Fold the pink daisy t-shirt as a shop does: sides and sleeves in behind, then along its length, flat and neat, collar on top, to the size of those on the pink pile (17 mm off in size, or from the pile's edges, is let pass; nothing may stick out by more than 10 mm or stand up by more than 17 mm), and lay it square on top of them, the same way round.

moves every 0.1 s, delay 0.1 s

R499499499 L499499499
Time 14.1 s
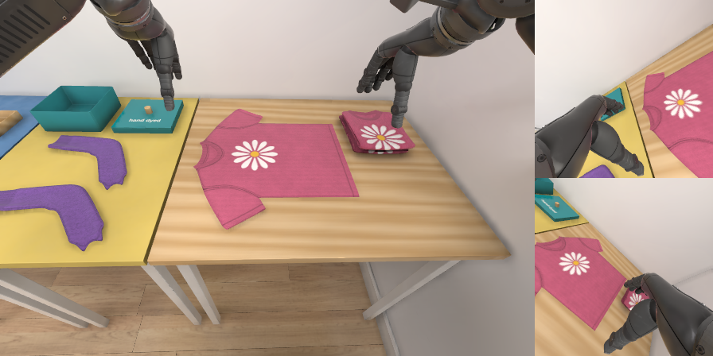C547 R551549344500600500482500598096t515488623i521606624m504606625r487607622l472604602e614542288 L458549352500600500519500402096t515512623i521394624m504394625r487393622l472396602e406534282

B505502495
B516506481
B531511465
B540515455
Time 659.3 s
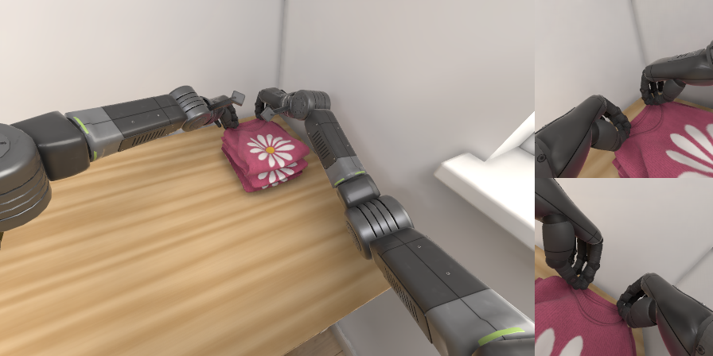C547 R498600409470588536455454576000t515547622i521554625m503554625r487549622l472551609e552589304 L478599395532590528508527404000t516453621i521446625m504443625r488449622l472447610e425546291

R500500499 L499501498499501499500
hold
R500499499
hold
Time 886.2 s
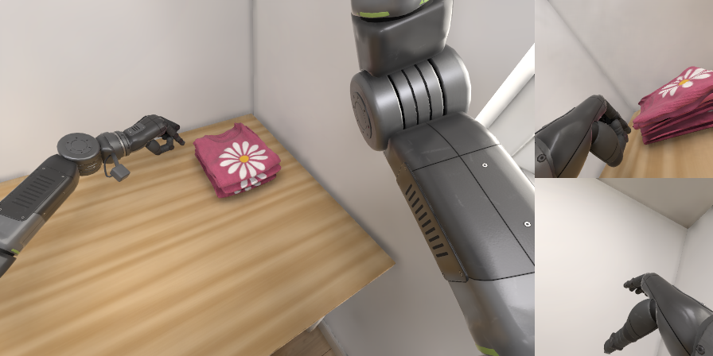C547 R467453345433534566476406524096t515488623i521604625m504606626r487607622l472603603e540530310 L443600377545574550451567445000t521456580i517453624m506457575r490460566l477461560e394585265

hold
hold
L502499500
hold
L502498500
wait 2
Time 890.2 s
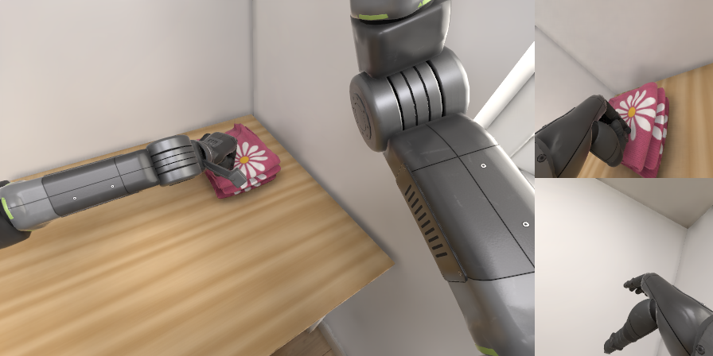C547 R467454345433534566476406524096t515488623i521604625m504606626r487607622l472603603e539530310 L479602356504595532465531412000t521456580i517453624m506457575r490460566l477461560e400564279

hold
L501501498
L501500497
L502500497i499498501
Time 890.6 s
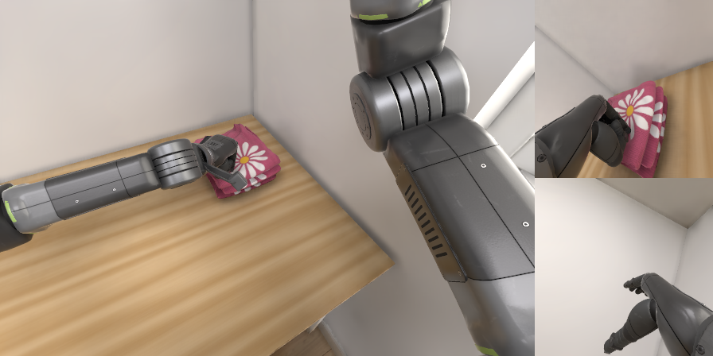C547 R467454345433534566476406524096t515488623i521604625m504606626r487607622l472603603e539530310 L479603356504595532465532412000t521456580i517453624m506457575r490460566l477461560e400565279

L502499497
L502499497
L502499497
hold
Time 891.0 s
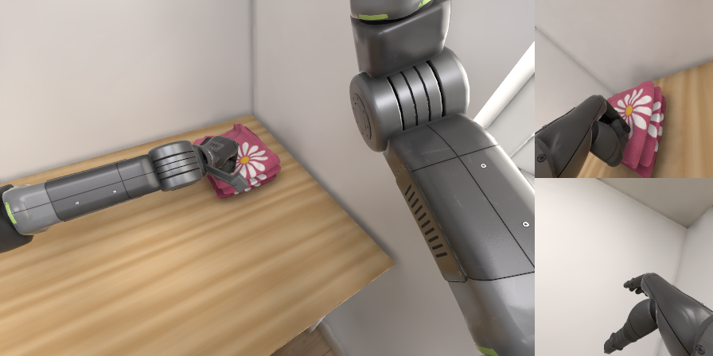C547 R467454345433534566476406524096t515488623i521604625m504606626r487607622l472603603e539530310 L479603355504595532465531412000t521456580i517451625m506457575r490460566l477461560e400565278

L501499498i500501500
hold
hold
Li500501500
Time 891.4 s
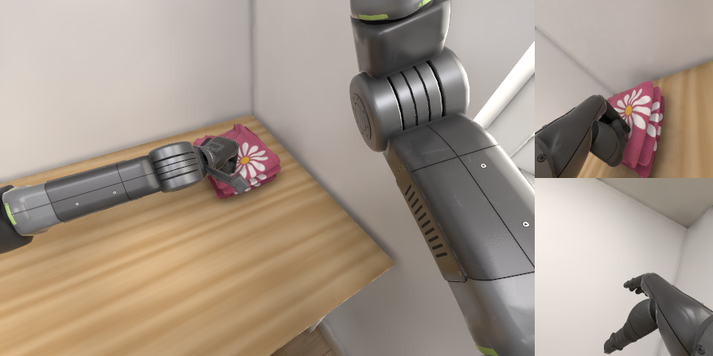C547 R467454345433534566476406524096t515488623i521604625m504606626r487607622l472603603e539530310 L480603354504595532465531412000t521456580i517452625m506457575r490460566l477461560e400565278

Li500501500
hold
hold
Li500501500
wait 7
L501500499499500500500
hold
L502499498
L502499497
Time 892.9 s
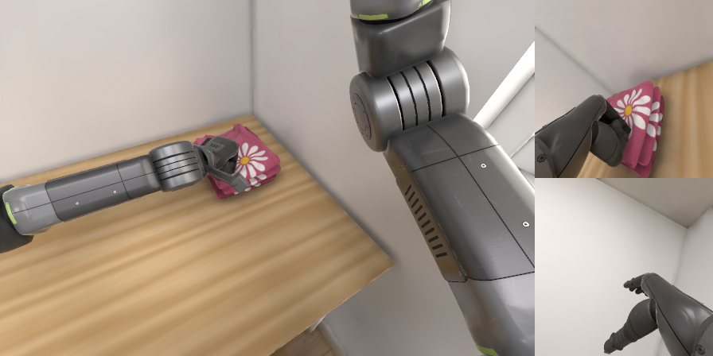C547 R467454345433534566476406524096t515488623i521604625m504606626r487607622l472603603e539530310 L480603354504595531465531412000t521456580i517452625m506457575r490460566l477461560e400565279

L502500497
L502500497500500499500
hold
hold
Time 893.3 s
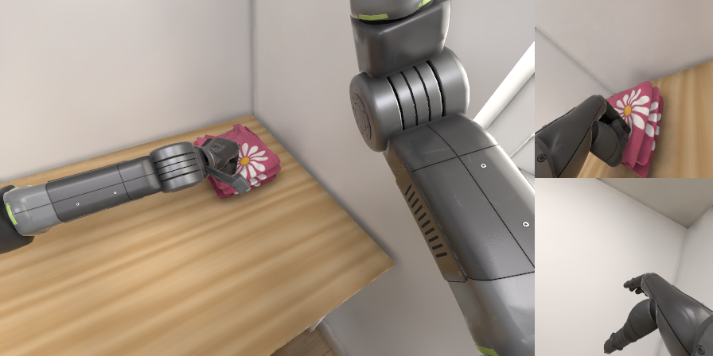C547 R467454345433534566476406524096t515488623i521604625m504606626r487607622l472603603e539530310 L480604354505595531465531411000t521456580i517452625m506457575r490460566l477461560e400565278

hold
L500497499
L500494499
L500491499
L500490499500500501500
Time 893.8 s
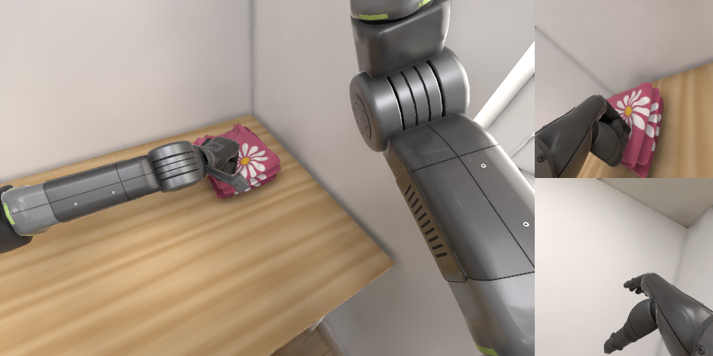C547 R467454345433534566476406524096t515488623i521604625m504606626r487607622l472603603e539530310 L480603354505595531465531411000t521456580i517452625m506457575r490460566l477461560e399565278

L500489500
L500489500i500499500
L500489500
L500488501
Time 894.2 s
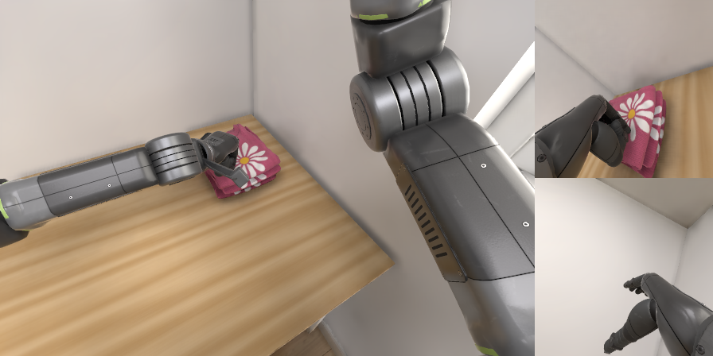C547 R467454345433534566476406524096t515488623i521604625m504606626r487607622l472603603e539530310 L480599354505595531465530411000t521456580i517453624m506457575r490460566l477461560e399563279

L500488505500501500500
L499488510
L498489519500501500500e506490506
L497488528500501500500e509489508
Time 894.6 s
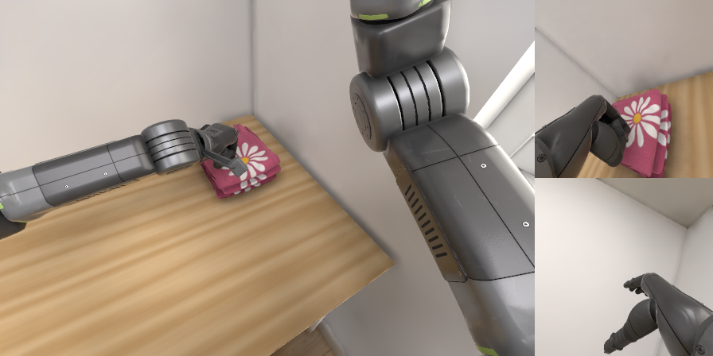C547 R467454345433534566476406524096t515488623i521604625m504606626r487607622l472603603e539530310 L479595356505595531464530412000t521456580i517452624m506457575r490460566l477461560e400561279

L497489534500502500500e513490510
L497489536e516492510
L498491534501502500500e517493510
L498492532501502500500
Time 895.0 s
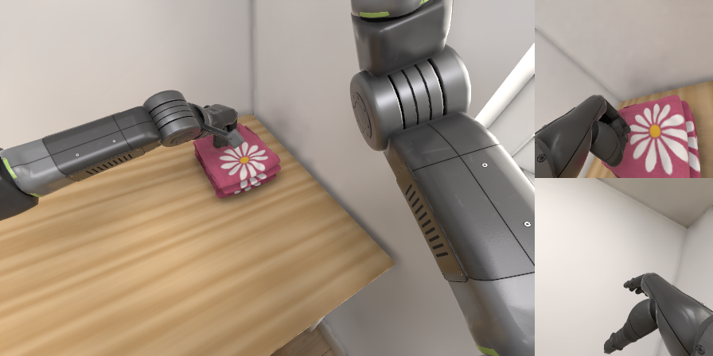C547 R467453345433534566476406524096t515488623i521604625m504606626r487607622l472603603e539530310 L478591369506595530462530412000t521456580i517452624m506457575r490460566l477461560e404557283

L499493529
L500493527501501499500
L501494525501501499500
L500495524501501499500
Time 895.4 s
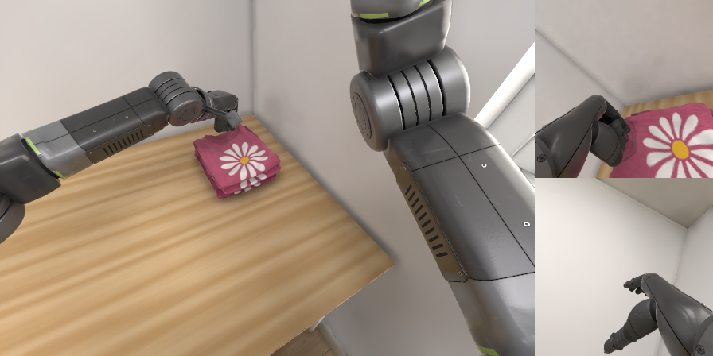C547 R467454345433534566476406524096t515488623i521604625m504606626r487607622l472603603e539530310 L478589381507595531461531413000t521456580i517452624m506457575r490460566l477461560e411555286

L501496522501501499500
L501496520501501499500
L501497517
L501497515501501500500
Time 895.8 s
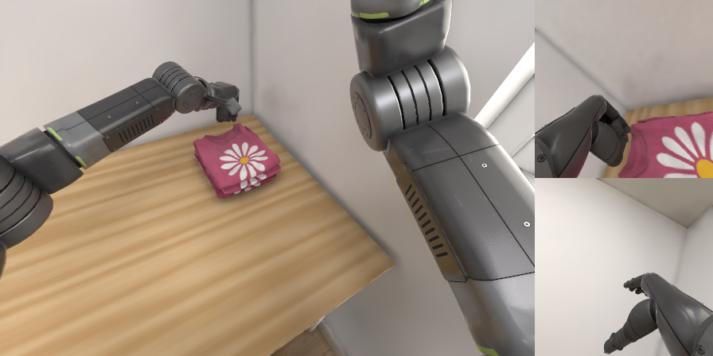C547 R467453345433534566476406524096t515488623i521604625m504606626r487607622l472603603e539530310 L478588390508595531460532414000t521456580i517452624m506457575r490460566l477461560e418554289

L501498509
hold
hold
hold
hold
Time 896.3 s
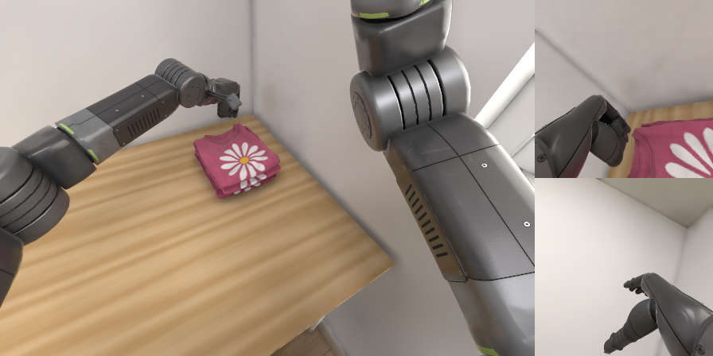C547 R467453345433534566476406524096t515488623i521604625m504606626r487607622l472603603e539530310 L478587393509595531459532415000t521456580i517452624m506457575r490460566l477461560e423555291

hold
L499499498
hold
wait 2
L502502499500499500500
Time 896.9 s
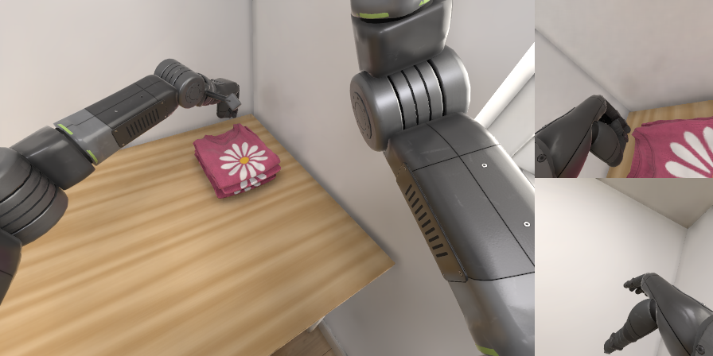C547 R467453345433534566476406524096t515488623i521604625m504606626r487607622l472603603e539530310 L478587393509595531459532415000t521456580i517452624m506457575r490460566l477461560e423555291

L503505500499497500500
L505508501499496501500
L505508502499495501500
L505509502499496501500
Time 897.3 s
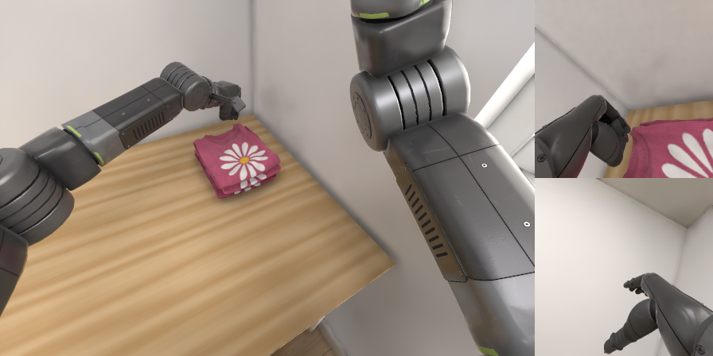C547 R467453345433534566476406524096t515488623i521604625m504606626r487607622l472603603e539530310 L479590394507595531462531413000t521456580i517452624m506457575r490460566l477461560e424555291

L504509501499496501500
L504510501499496501500
L503510501500496501500
L502510501e507502502
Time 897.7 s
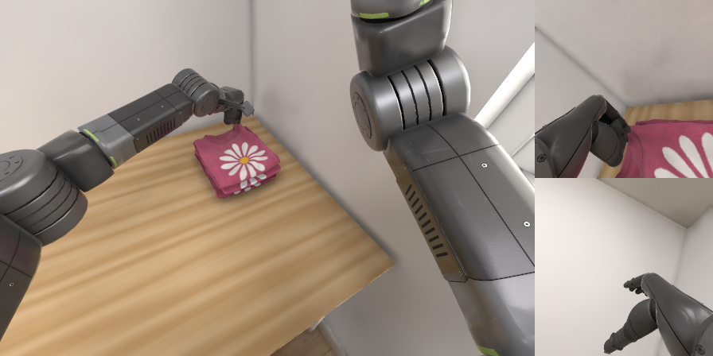C547 R467453345433534566476406524096t515488623i521604625m504606626r487607622l472603603e539530310 L480594395504595530467529410000t521456580i517452624m506457575r490460566l477461560e428556292

L501510500500499500500
L500509500
L500509499
L500508499
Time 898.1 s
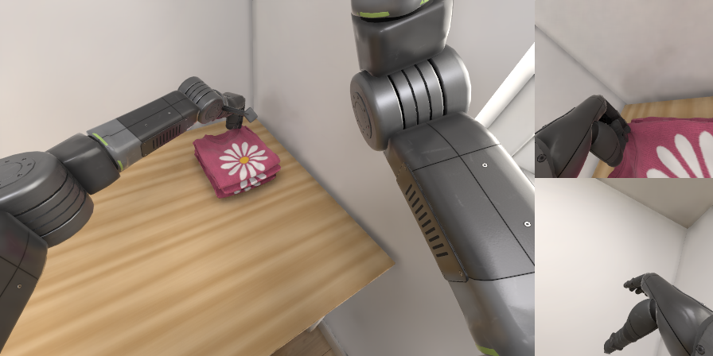C547 R467453345433534566476406524096t515488623i521604625m504606626r487607622l472603603e539530310 L481598395504595529468529410000t521456580i517452624m506457575r490460566l477461560e429557292

L500508499
L501507499
L502506500
L503503500
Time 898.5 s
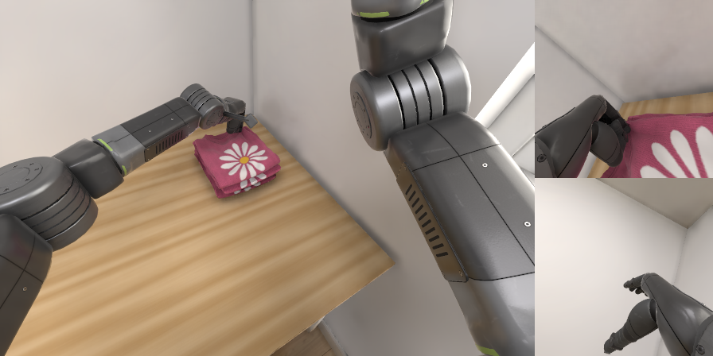C547 R467453345433534566476406524096t515488623i521604625m504606626r487607622l472603603e539530310 L481602395504595529468529410000t521456580i517452624m506457575r490460566l477461560e430559292

L503502500
L504500500i500501500
L503500500
L503499500
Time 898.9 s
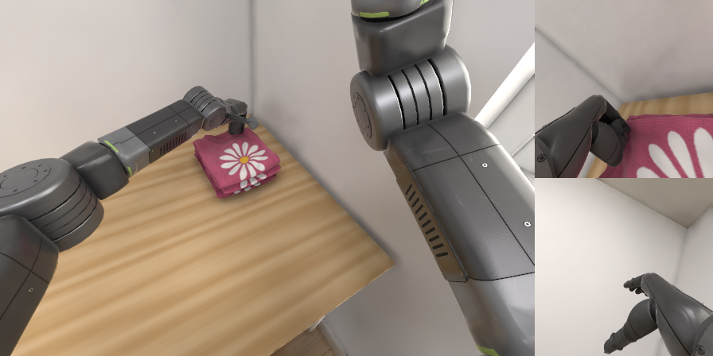C547 R467453345433534566476406524096t515488623i521604625m504606626r487607622l472603603e539530310 L482603396504595530468529410000t521456580i517452624m506457575r490460566l477461560e432560292

L503499501
L504499501
L504499500i500499500
L503499500
